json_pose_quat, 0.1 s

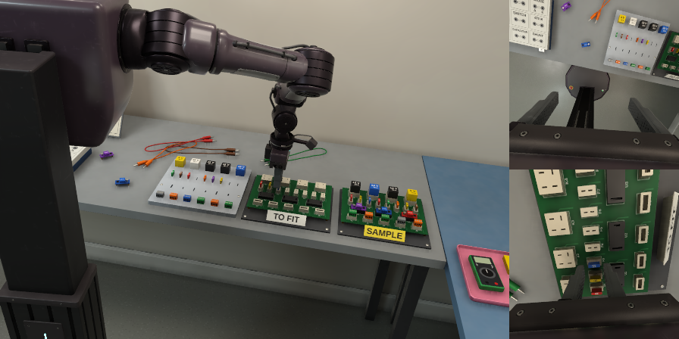R 403 -473 41, 0 0 -100, -99 13 0, 29. L 304 -53 415, 0 0 -100, 0 -100 0, 110. Base. Camera -820 -421 824, 85 1 -52, 5 -100 6
{"right": {"position": [0.403, -0.473, 0.041], "rotation": [0.001, -0.659, 0.752, 0.000], "gripper": 0.029}, "left": {"position": [0.304, -0.053, 0.415], "rotation": [0.002, -1.000, 0.000, 0.001], "gripper": 0.110}, "base": [0.000, 0.000, 0.000]}

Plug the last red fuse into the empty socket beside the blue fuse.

{"right": {"position": [0.408, -0.435, 0.048], "rotation": [0.000, -0.659, 0.752, 0.000]}, "left": {"position": [0.303, -0.053, 0.415], "rotation": [0.001, -1.000, 0.000, 0.001]}}
